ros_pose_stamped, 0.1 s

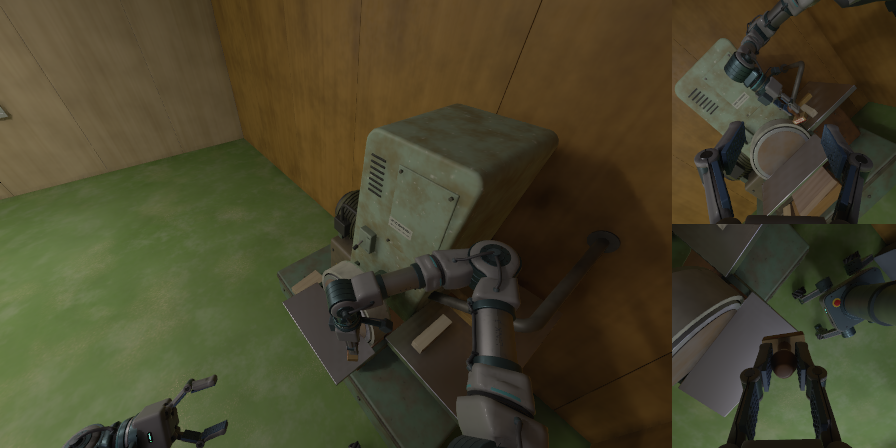R 350 -182 206, -8 -15 -99, -87 50 -1, 24. L 290 140 314, 0 -100 1, -71 -1 -70, 80. Base. Head -20 41. Camera 71 -26 920, 70 -26 -66, -34 -94 0
right_pose: {position: {x: 0.3500, y: -0.1823, z: 0.2056}, orientation: {x: 0.499, y: -0.863, z: 0.046, w: 0.071}}
right_gripper: {position: 0.0237}
left_pose: {position: {x: 0.2904, y: 0.1396, z: 0.3137}, orientation: {x: 0.270, y: -0.649, z: 0.656, w: 0.277}}
left_gripper: {position: 0.0800}
base: {forward: 0.0000, left: 0.0000, turn_left: 0.000}
head: {pan: -0.349, tilt: 0.722}

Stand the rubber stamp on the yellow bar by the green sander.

right_pose: {position: {x: 0.3330, y: -0.2164, z: 0.2124}, orientation: {x: 0.426, y: -0.901, z: 0.043, w: 0.078}}
right_gripper: {position: 0.0148}
left_pose: {position: {x: 0.2902, y: 0.1393, z: 0.3135}, orientation: {x: 0.270, y: -0.648, z: 0.656, w: 0.277}}
base: {forward: 0.0002, left: 0.0000, turn_left: 0.001}
